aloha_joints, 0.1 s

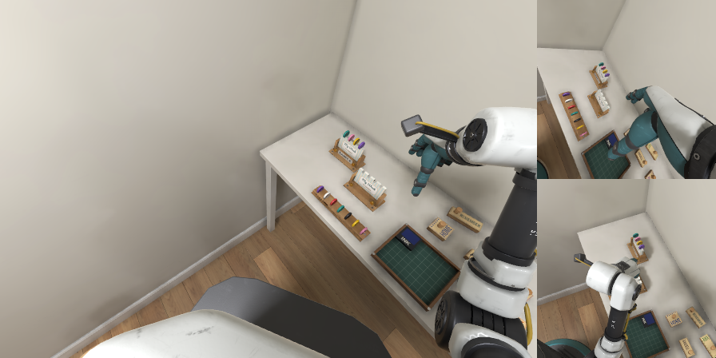R joints 32 17 118 -162 112 -172, 480 -169 343, 0 0 -100, 100 0 0, 96, tips 15 -12 123, 23 106 124, 6 106 125, -10 40 66, -21 39 60. Torso joints 442. Head 20 54. Camera 61 21 756, 55 21 -81, 35 -94 0
[0.557, 0.290, 2.067, -2.829, 1.957, -2.995, 1.00, 0.015, -0.012, 0.123, 0.023, 0.106, 0.124, 0.006, 0.106, 0.125, -0.010, 0.040, 0.066, -0.021, 0.039, 0.060, 0.442, 0.354, 0.937]

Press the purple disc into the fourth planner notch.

[0.558, 0.290, 2.067, -2.829, 1.957, -2.994, 1.00, 0.015, -0.012, 0.123, 0.023, 0.106, 0.124, 0.006, 0.106, 0.125, -0.010, 0.040, 0.066, -0.021, 0.039, 0.060, 0.442, 0.354, 0.937]
